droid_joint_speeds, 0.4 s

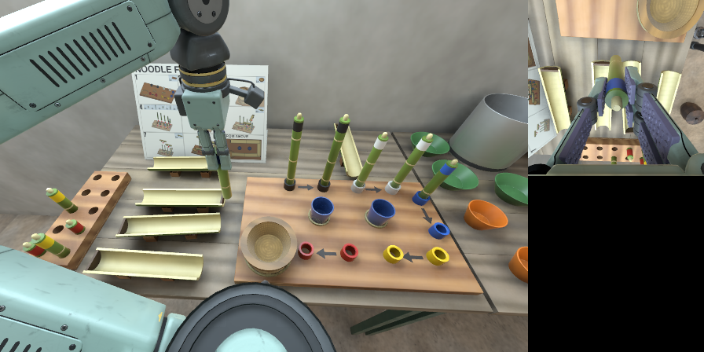R joints -76 116 58 120 52 102 43, 553 32 231, 0 1 -100, -99 14 0, 19. Torso joints 591. Base. Head -8 48. Camera 234 -11 518, 66 -9 -74, -14 -99 0

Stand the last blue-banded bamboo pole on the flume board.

[0.63, 0.03, -0.11, 0.11, -0.10, -0.02, -0.83, 1.00, -0.002, 0.000, 0.000, 0.000, 0.00, 0.00]
